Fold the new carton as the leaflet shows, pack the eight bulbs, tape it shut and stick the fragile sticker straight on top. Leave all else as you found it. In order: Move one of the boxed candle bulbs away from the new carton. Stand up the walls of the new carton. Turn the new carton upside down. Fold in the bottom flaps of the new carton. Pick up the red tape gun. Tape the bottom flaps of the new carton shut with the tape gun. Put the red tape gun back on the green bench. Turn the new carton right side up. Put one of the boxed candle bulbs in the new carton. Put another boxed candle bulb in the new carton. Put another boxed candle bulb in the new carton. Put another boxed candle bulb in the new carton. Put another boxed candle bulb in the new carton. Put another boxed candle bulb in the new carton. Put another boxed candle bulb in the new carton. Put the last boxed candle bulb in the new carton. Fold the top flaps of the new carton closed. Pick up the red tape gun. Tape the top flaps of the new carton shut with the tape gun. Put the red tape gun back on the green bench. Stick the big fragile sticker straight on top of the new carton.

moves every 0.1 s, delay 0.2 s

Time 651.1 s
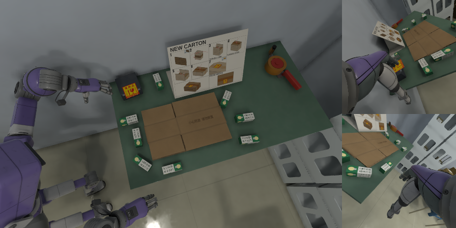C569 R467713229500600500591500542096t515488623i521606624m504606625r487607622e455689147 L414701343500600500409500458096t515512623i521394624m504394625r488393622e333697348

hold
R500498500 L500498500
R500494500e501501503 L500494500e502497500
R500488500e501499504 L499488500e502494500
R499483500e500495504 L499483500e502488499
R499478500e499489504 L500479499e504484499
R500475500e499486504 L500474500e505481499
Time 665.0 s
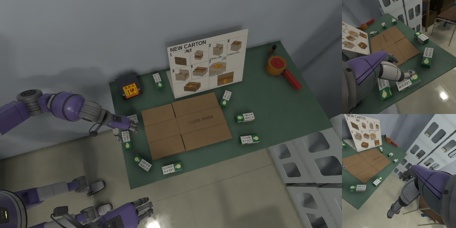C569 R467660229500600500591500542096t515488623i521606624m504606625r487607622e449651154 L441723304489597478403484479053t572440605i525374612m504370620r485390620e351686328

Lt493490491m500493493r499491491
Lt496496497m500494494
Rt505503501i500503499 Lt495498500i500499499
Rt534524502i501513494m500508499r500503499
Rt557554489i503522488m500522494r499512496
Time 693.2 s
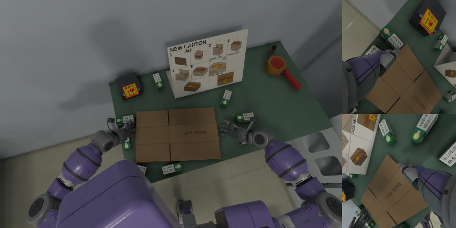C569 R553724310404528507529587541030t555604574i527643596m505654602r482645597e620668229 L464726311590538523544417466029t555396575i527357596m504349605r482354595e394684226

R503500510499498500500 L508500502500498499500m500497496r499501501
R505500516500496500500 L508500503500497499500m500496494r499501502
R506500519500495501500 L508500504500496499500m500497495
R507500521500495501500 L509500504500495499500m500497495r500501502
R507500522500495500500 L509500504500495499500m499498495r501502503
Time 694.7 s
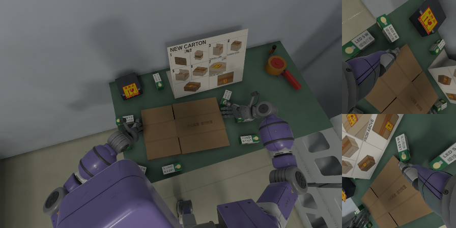C569 R560724332405528487520587545029t555604574i527643596m505653602r482645598e604681251 L474725315586533538545415473030t555396575i527357596m505346602r483355597e400690228

R505500499500499501500 L489497490503505488500m499500499
R505500499500499502500 L488497489503506488500m500500499
R504500499 L488497489503506488500r499500500
R504500499499500501500 L489498490503505488500m500500501
R504500499499500501500r500501499 L489500490503506487500
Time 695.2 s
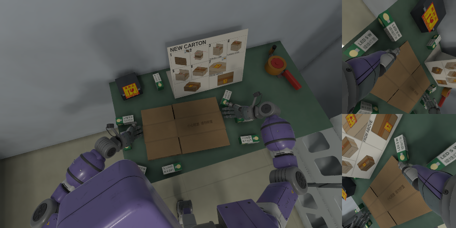C569 R562724331404526486517587546029t555604574i527643596m505653602r482644598e604681251 L469722309594513531524409465030t555396575i527357597m504347601r483355597e393687218

R504500499499499501500 L488502490503506486500
R504500499500499501500 L488503490504506486500
R504500499500499502500m499500500 L489503490504507486500m500499499
R504500498 L489504490503507486500
R504500499499500501500 L490504490503506487500m499499498r498499498
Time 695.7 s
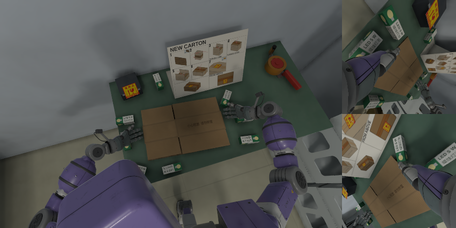C569 R564724331404524485515588545029t555604574i527643596m505653602r483645598e604681251 L463722304597489521499409458030t555396575i527357597m505347603r484356599e394691211

R503500499 L494503493502504491500
Rr499501499 L498501496r498498497e501501500
L500501499m499500500r498498498
Lm500500501r498498498
R500500499
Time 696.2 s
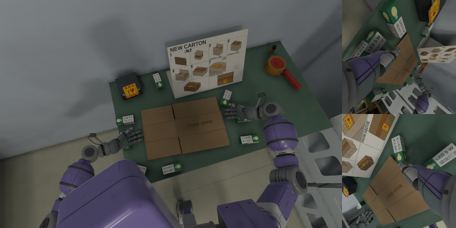C569 R565724330404522485514589544029t555604574i527643596m504653602r483645597e604681251 L459722300595473514482413454030t555396575i527357596m504346601r483356598e397694210

R499500493500502500500r499501499 L502501500500502500500r498497497
R497500487500504500500r498501499 L503501501500503500500m500502502
R493500484500505501500r498501499 L504501501499504501500m500500499r498497496
R490500487500504501500r498501498 L505501501499504501500m500502502r499499498
R487500492r498500500 L505501501500504500500m500499498
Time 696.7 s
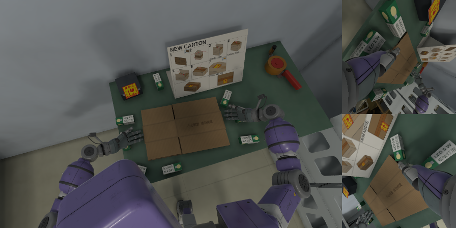C569 R564723327403523488515588544029t555604574i527643596m504653602r483646596e608681245 L459722300596473511481413455029t555396575i527357596m504347603r482356599e397694211

R486500495 L505501501r498497495
R489500497r500499500 L504501500500502499500r498496495
Rm500497504r501498501 Lr499497496
Rr500498501 Lm500501501r499498498
R495501500m499495506r500497503 Lm499501501
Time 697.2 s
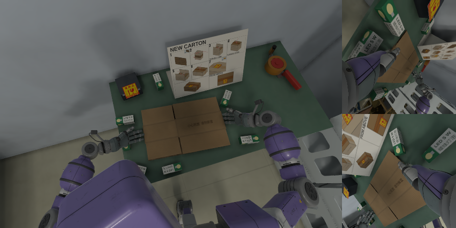C569 R560723324403524492518588544032t555604574i527643596m505658596r481648594e610680242 L460722301596474508480413455030t555396575i527357596m505346601r482356598e398694213

R495500500m499495507r501495506 Lm499501502
R493497499m499494507r501494507 L504502500m499500501r499497497
R491494499499499503500m499493508r501494507 L505502500m499501502
R489492498m499491511 Lr499496496
R488492498m499492510r501493508 L506502500r499495495
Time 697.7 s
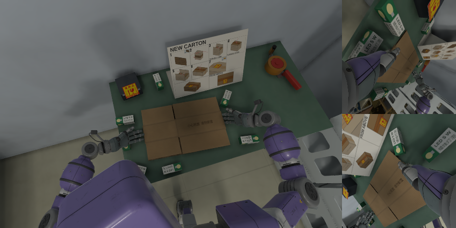C569 R560723324404525492519588544032t555604574i527643596m504658596r482648593e610679241 L460722301596475508481413455030t555396575i527357596m505346602r482356599e397694213

R487491498m500489513r501493509 L507502500499502498500m498501500
R486491498m500490512r501492510 Lr500495494
R486490498 L508503500m497501501
R486490498m499489513 L508503500r500495493
R488493498m499488514r501492510 Lm496502503r500498496
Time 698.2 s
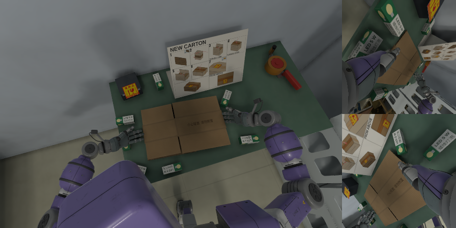C569 R558718323404527493521587544032t555604574i527643596m505659595r482649592e612677241 L460721301597476509483412456030t555396575i527357596m506346600r482356599e397694213

Rm499487515r501491510 Lr500496495
Rm499486516r501490511 Lm496502503r499495494
Rm499485516r501490512 Lm496502503
R488499499498499506500m499484517r501488513 Lr499495492
R483492499499501500500m499483518r501489512 L507504499m496502502r499495492
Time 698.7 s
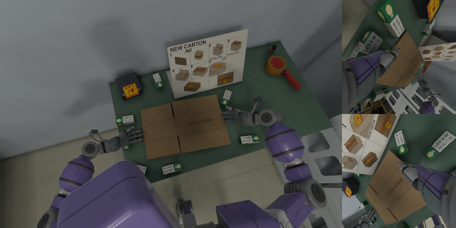C569 R557716323404528493522587545032t555604574i527643596m505658596r482648593e613676241 L461721301597477509484412456030t555396575i527357596m505346601r482355598e397693213

R476484498500503495500m499482517r501488513 L506504499m495503503r500495493
R472481497501504493500m498482517r501488512 Lr500496495
R470482497501504493500m498482517r501489512 L505504499r499496495
R468485497500504493500r500490510 L505503499r499496495
R468486497500504494500 L505503499r499496496
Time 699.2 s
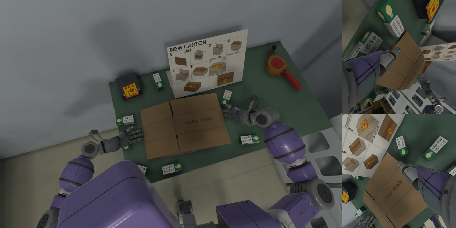C569 R552709323410544501539580546029t555604574i527643596m506652602r483644598e615669242 L460721301597477509483412456030t555396575i527357596m505346601r483355597e397694213

R468487497500503496500 L504503498m495503503
R468488497500503497500m497487511 Lr499496495
R469490497499502498500m496488510r499492507 L504503498r498495494
R468490497499502498500m496489509r498493507
R467492497499502499500m496491508r498494506 L503503499
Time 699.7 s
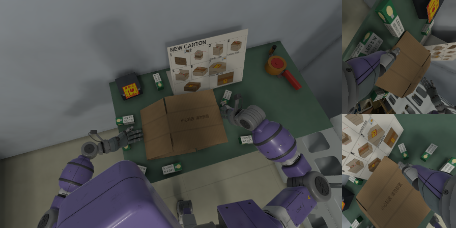C569 R541701323421560512558568544027t555604574i527643596m506649606r484642600e611671250 L460722301597476508482412455030t555396575i527357596m505346601r483356598e397694213

R467493497499502500500m496492507r498495505 L503503499m495504504r498496494
R468494497499501500500m495493506r497494506 L503503499m495504505r498497495
R470495497499501500500r497494506 L503502498r497496494
R478499498m495493506r497494505 L503502498r497495493
Rm496495505 Lm495503503
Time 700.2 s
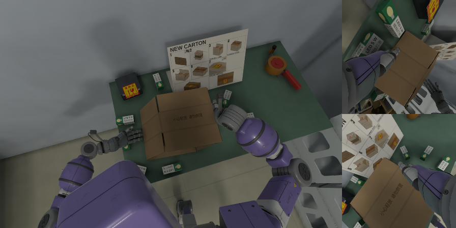C569 R529695321429568517568560542027t555604574i527643596m505649606r483643599e600675261 L459722301597475508482413455030t555396575i527357596m504346601r483356598e397694213

R494505499498499505500m496496504r497495505 Lm496504504
Rm496496504 Lr497495493
Rm496496504 Lm496504504
R493505499m496497503r497495505 Lr497494493
R483503498498500503500e492503507 Lm496505504r497494492
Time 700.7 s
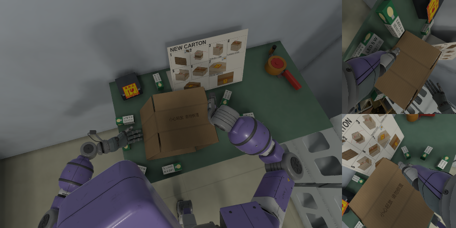C569 R526694321430570518569559542028t555604574i527643596m504651605r483644598e599675263 L459722301596475508481413455030t555396575i527357596m504346601r483356597e397694213

R472501497499501500500m496497503 L503502499m496505505r496494493
R465500496499502499500 Lr496496495
R463501495499502499500m496496504r497493507 L502502499m497505506r496496496
R464503495499502500500m496496504r497492508 Lr496495494
R465506496499502500500
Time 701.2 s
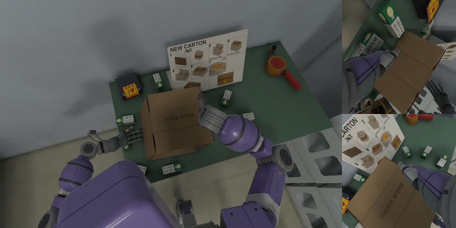C569 R515692320436574521574553541029t555604574i527643596m504653603r483646596e588676271 L459722301596475508481413455030t555396575i527357596m503346601r483355598e397694213

R466507496499502501500m497498502 L503502498
R468503497500502499500m502503497r500495504 L502502498m501504504
R470504496500502498500m504504496 Lr495495493
R470506496501502498500r501497502e472501509 Lm502503503
R471508496501501498500r501500501 L501502499m502502503
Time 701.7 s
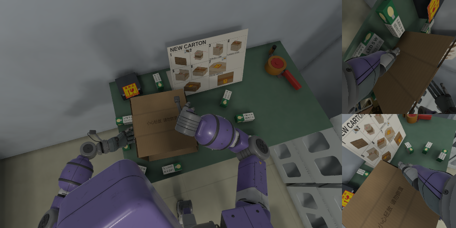C569 R499695317440577523578549538029t555604574i527643596m503652604r480639603e571679279 L459721300596474507480413455029t555396575i527357596m501349604r484355598e397694213

R470509496501501498500r502501500 Lm503502503r494496494
R472512496500501497500 L501503499m504501502r494496494
R472513496500502497500r501501499e473501504 Lr493495493
R473514497501502497500r501501499e474500503 L501502498i500501501m503502502r493496493
R477512497r501502499e478501502 L500502498m502502501r493495493
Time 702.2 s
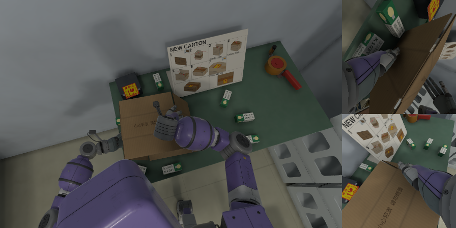C569 R484700315445580525582545537029t555604574i527643596m504653602r482642601e556680281 L458722301596474507479413455030t555396575i527356596m504348604r484355598e397694213

R493503498500500501500r501501500 Li500500501m502501501r493496493
R512492501499498504500r500500501 Lt499500500i500500501m501499499
R523486503499497506500r500497503 L502502499m499498498
R524487503499497506500r500499500 Lt501500500i500501500
R524488502499497506500r499501498 Lt501500500i500501500m499499498r495494492
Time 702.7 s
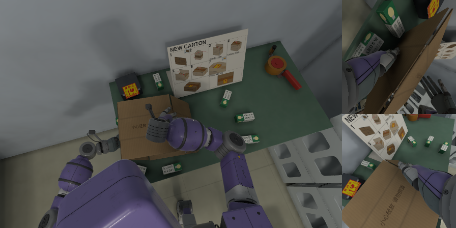C569 R484699315442578524580547537029t555604574i527643596m504653602r483644600e557680281 L458721300596473507479413455029t554396574i527356597m506348604r481355597e397694213

R525488502499497507500 Lt501500500
R526490502498497508500 Li500499500r496494492
R526491503498497508500e535497489 Lr496495493
R525492503498496508500r500503496
R524492503499496508500
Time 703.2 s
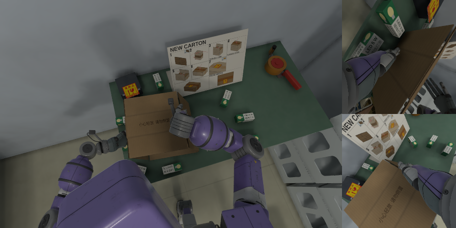C569 R496693316432571519571558540029t555604574i527643596m504653602r482642601e573679277 L458721300596473507479413455030t556396574i527356596m505347602r481355596e397694213

R516495501 Li500499499r497494493
hold
R499500500499500500500 Lr497495494
Rr499503496 Li500499499
Rr499503495 Lr497495492
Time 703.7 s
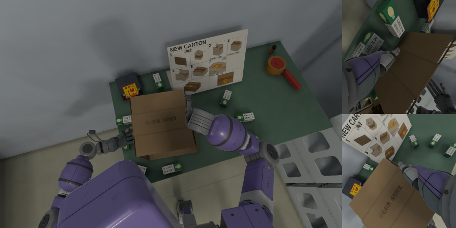C569 R503691316426566516565563542029t555604574i527643596m504653602r483642601e582679274 L458721300596473507479413456030t556396574i527355596m505347602r482355597e397694213

R503500501500499501500r499503495 L502502499499500502500
R514497501499497507500r500500499 L508496499497496511500r497495493
R526495501498494513500r500503496 L514489500497491519500r497496495
R530498499501493516500r500503496 L514490498505488520500
R526505497507494514500 L512495496514488516500r500499500
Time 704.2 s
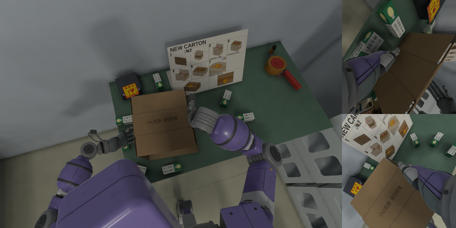C569 R507689316420559511558569543029t555604574i527643596m504653602r483641602e589679269 L461720301598487513494410457030t556396574i527355595m505347602r480352593e393689212

R516517493515496510500 L509501495520489513500r502503504
R508527490522498507500 L508503495522490511500r503504505
R504533488525499506500 L509504495522490511500e512520476
R504535488527499507500 L510505494523490511500e527537466
R504535488527499507500 L509505495523489511500
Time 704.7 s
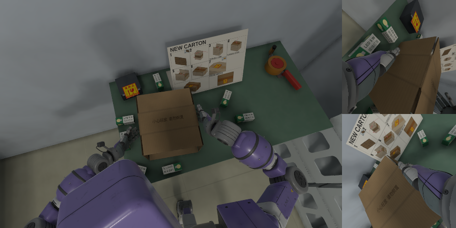C569 R515698313410540518542563566029t555604574i527643596m505653602r483643601e606682245 L466721299595503531525430433030t556396574i527355595m505347602r482355597e390688203

R504536487527499507500r499503495 L508507495523489511500
R503537487528499507500r499503495 L507508495523488512500
R504537488527499507500r499503495 L507509495523488512500
R504538488527499506500r499503495 L507509495523488512500
R504538488527499506500r499503494 L508509495523488512500
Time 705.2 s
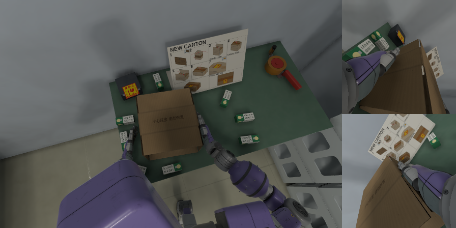C569 R517715308406517529533528590029t555604574i527643596m505653602r483643600e604696216 L470723297586505551550470419030t556396574i527355595m505347602r482355597e415709183

R502528490519500505500r500501497 L506507497516491509500
R500513495t499501500 L503504499507496504500
R499503500t500501500
hold
Rt501499500
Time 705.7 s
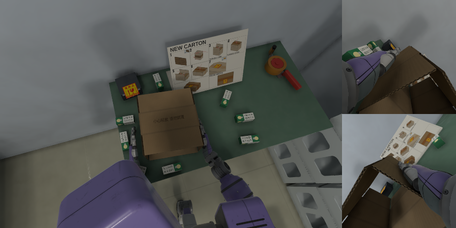C569 R518726304405503531531505595029t555604574i527643596m505653602r483643600e589707202 L472726296579503562562496421030t556396574i527355595m505347602r482355597e433714176

Rt495502500
R502499502r499503496 L507500502
R504500504t499501500 L517500506
R502500504t498501500r499504495 L520500506
R497500502r500503496 L515500504
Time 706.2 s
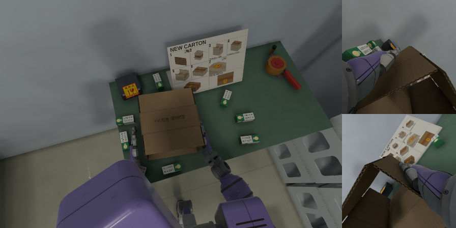C569 R519726305405503531531505595028t553605574i527643596m505653602r482643600e589707203 L475726297579502561562496421030t556396574i527355595m505347602r482355597e436715177

R492500499t498500500 L510500502
R491499498 L508499501
R494492499499499500500t503499500 L506492501498500500500
R498482500496499499500r500502498 L505482500495500499500m500501502
R501471502490499498500t505498501i500499502r499502497 L507471501490499498500m500501502
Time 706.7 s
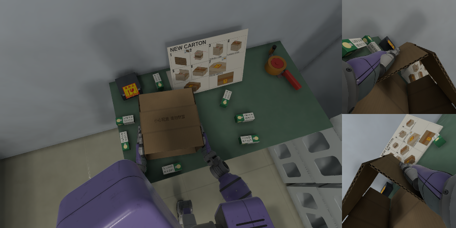C569 R517725305405503531531506595028t552605574i527644596m504653602r483643600e589708203 L480725298579503562562495422031t555396574i527355595m504346600r482354595e441717178

R504463503483498497500t504498501 L509463502483499497500e513503505
R505461504479498496500t504497501i500499501r500500499e555450545 L511461502479499496500t500500501m500502502r500502503e509505517
R504463504477497496500t504497501r500501498e551441552 L510462503477499496500e501506532
R503466505478497496500t503498502r500502497e540438553 L509466504477499496500t501501501r500503504e494506546
R503468506477497495500e529436550 L509467505478500496500m501502503r501503504e489503559
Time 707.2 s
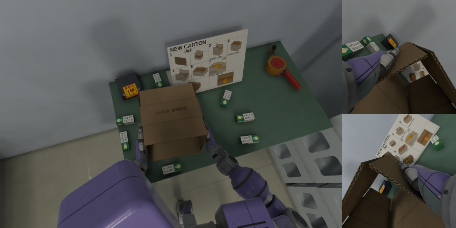C569 R520708307405516527531531590029t556604573i527643597m505653602r483643600e610689219 L483709299577517561563468429030t555395574i527355595m504346601r481353595e445718183

R505472507477497494500t504498502i499499502r499502496 L510471506478500495500e488498567
R505474508477497494500t501499502r499502496 L511473508478500495500e488491573
R505479509478498495500r499502496 L510478508478500495500m500503503r501502502e490485572
R504480510478497495500t501498502i500500501r499501495 L509480509477501495500e491479569
R503485510477497495500t500499502r499502495 L508485510477501495500t502501501r501502502e493475562
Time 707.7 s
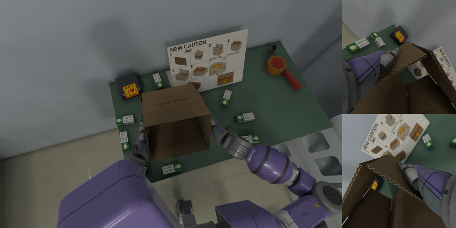C569 R523695311407533515533561572030t558603574i526643597m504653602r483644599e618664239 L487695302578532554560438450030t555396574i527355595m504346602r482354597e439716215

R502487511477497495500t499499501i500498502 L508487510478500495500m500502502r501503503e493472554
R501492511477497495500t498500501i500496504r500499502 L508492511478500495500e494472547
R501495512478496495500i500500499 L507495511478500495500r501503503e494472540
R501500512478496495500r501498504 L507499512478500495500t502501501e494474533
R500503513478497495500t499500501r500500501 L507502512478500494500e493475528
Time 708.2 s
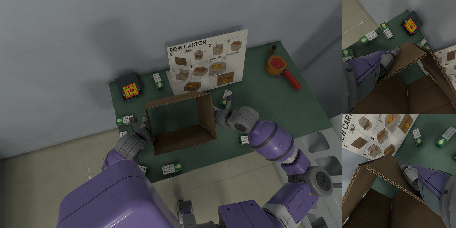C569 R526690317410544497539581543030t556603575i526643598m505653602r482645597e610667254 L490690307581544540554418480030t556396574i527355595m504347602r482355597e435703242

R500507513477497495500i501500498 L507507513478500493500r500503503e493476524
R499511513478497495500i501500498 L506511513478499493500t499500501r500503504e493478519
R499514510482498496500i500496502 L505514511483499495500e492483513
R498517506488498498500i501500498 L504517507489500496500t501501501e491489506
R503514503494498499500t499500500i501497500 L498514502494500497500r500503503e485493500
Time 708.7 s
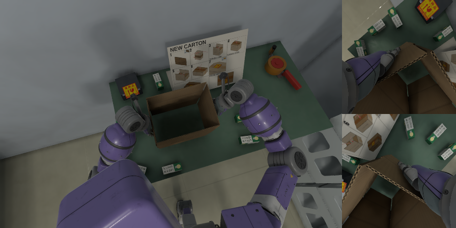C569 R528695323415548477546588513030t556604575i526644597m504654602r482645597e596668269 L492695313584548525546412513031t557396574i527355595m504347602r483355598e431692252

R510506503i501499499 L490505498e479493497
R516493504i500499501 L483489495500501500500m501500500r500502502e471484500
R519479505t501500500i500500501 L479473494501502500500t498499500m500499499r500498498e465472504
R517465504502496500500i499500502 L481462495504509501500t498499499m500498498r500497497e467463508
R512458502505490501500e504477506 L487462497509519502500e472459509
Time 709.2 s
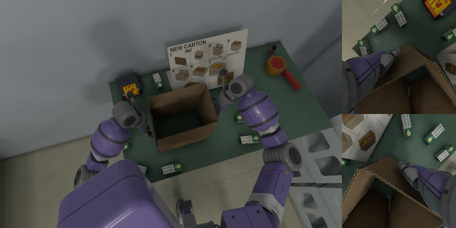C569 R533694325416547473547588509029t555604575i527642597m504653602r482645598e596667270 L486693311585547522544412516031t558397575i527355595m505348603r483358600e419684253

R510452501508485501500e505466507 L491459499513526503500e477456510
R509450500509483500500i500501499e505461506 L493460500513528503500e482456509
R508449499510481500500e503460505 L494459499513528503500e489460508
R508450499510480500500e501460504 L494459499513527503500e494465508
R508452499511479501500e499462503 L494458499514528503500e496464507
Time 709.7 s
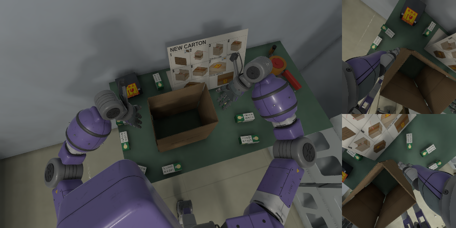C569 R539670325424551459541586532029t556604575i526643597m504653602r482645598e598650273 L481672309587550495548415479031t556396574i527355595m505346602r483355598e408663257

R508457498510479500500e497467502 L494459499514528503500e497465506
R509462498510479500500e496469501 L493459499514528503500e496463503
R508469498510479499500e496473500 L492465497514527503500e499470503
R509473499510478499500e497475499 L490468495514527503500e497472499
R509477499510478499500e497477498 L487472493514528503500e495476497
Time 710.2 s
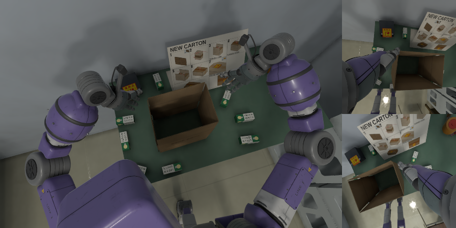C569 R544649323443560444523577559029t556604575i526643597m504653602r482645598e596633274 L477652308574560468532428439031t556396574i527355595m505346602r483355598e407645260

R509482498510478499500e498480497 L481477491514527503500e491481493
R509486498510478499500e498484497 L476483487514527504500e486484488
R509490498509478498500e499486497 L472491484513527504500e482491484
R509494498509478498500e499490499 L470499483513528503500
R509499499509477498500e501497498 L471507484513528503500
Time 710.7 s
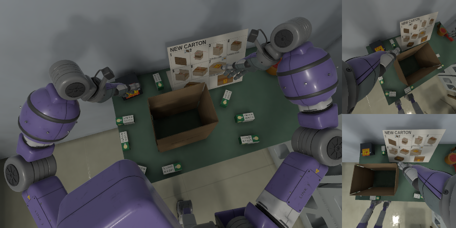C569 R550641322468571438497565576029t556604575i526643597m504653602r482645598e595623273 L466642301549574454499447415031t556396574i527355595m505346602r483355598e401636255

R510503499509478498500e503500498 L476515486513528503500
R510507498508478497500 L481521488514528503500
R510511498508478497500 L486525491514527503500
R510515499508478497500 L490529493513527504500
R510521499508477497500 L493534494513528504500
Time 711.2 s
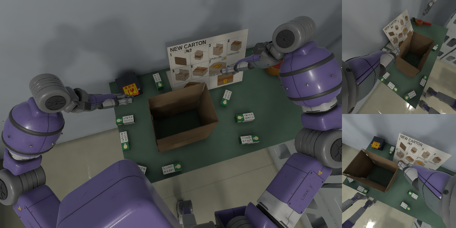C569 R556643322496582443468553578029t556604575i526643597m504653602r482645598e597623272 L454650294522587456458468415031t556396574i527355595m505346602r483355598e393643247

R510527499507477497500 L494537494513528504500
R511532498507478496500 L494539494514528503500
R511538498507478496500 L494540494514527503500
R510544499507477496500 L495541494514527503500
R510548499506478496500e512516490 L495540494513528503500
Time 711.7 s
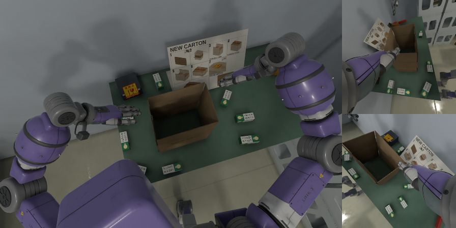C569 R563658322522588458441547566029t556604575i526643597m504653602r482645598e602630268 L449670292497597475422482439031t556396574i527355595m505346602r483355598e390654241

R511550499506478496500 L494541494513528503500
R508535498505484497500 L495529495510520503500
R503516499 L498513497
hold
L500500501500500500500
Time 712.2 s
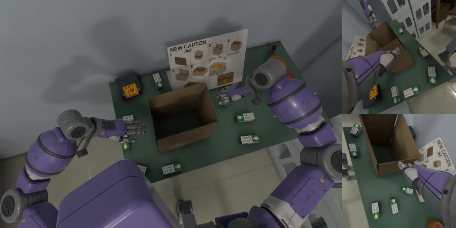C569 R567677322538589475426545550029t556604575i526643597m504653602r482645598e607637264 L447686290487599496406486469031t556396574i527355595m505346602r483355598e387661234

R500500500
hold
R493500500500499500500 L508500501500499500500
R483499500500498500500 L518500502500498499500
R477500499500498500500 L524501504500498499500
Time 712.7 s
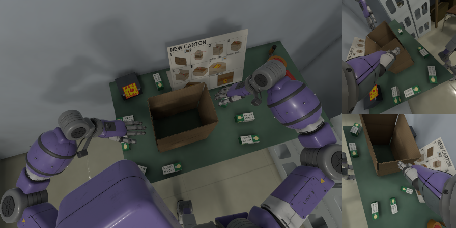C569 R566677322538589475426545550029t556604575i526643597m504653602r482645598e607637264 L448686290487599496406486469031t556396574i527355595m505346602r483355598e388662235

R477501497500499500500 L525503505501499498500
R476502495i501500501 L525506506501499496500
R476504493 L524510506501500495500
R477507493i504502498 L522513506501500496500
R478511493i505504495 L521516506502500496500
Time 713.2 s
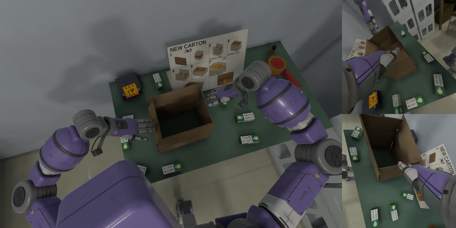C569 R555678320538589476426545549028t556604575i522640601m504653602r482645598e604637268 L460688293492600497406491467030t556396574i527355595m505349605r483355598e393665240

R480514494i506505494 L519519506502500496500m499497496
R481517494i506505495 L516521505502500496500m500496495
R483519495i507504495 L515523504501500496500m500496495
R487522496i507503496 L514523504501500495500
R491524497i501500499 L515523505502501494500
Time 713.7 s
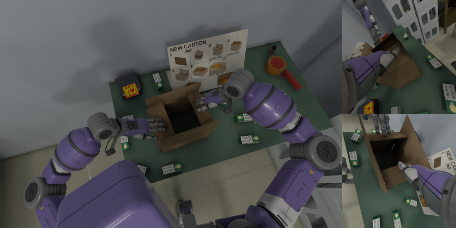C569 R545685317538589476425545549029t556604575i527644596m503652603r482645598e601640271 L469697296500600500406500466031t556396574i527355595m504347602r483355598e396672241

R493525498i498499501m502502498 L517522505503501492500m501499499
R496519499i497499502m503502498 L524518507503500492500m501499499
Rm503502498 L533513511503500492500
Ri499499501m503501498 L539509513502500492500m500501501
Rm503501498 L542508513503500492500i500501501m500503503r500501500
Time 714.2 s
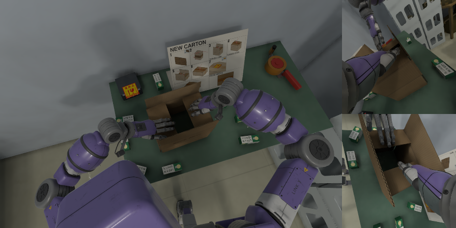C569 R542694316537590476425544549030t556604575i527644596m504654601r482645598e600643271 L481706300514599505407515467032t556396574i527354595m505344598r482354597e401681240

Rm502500499 L540508512503500492500m500503504r500501500
Rm502499501 L538509511503500492500t499500501
Rm501499501 L529512509503500492500i500501501
L519515506503500493500
Rm501499502 L510516504503500493500t499500501
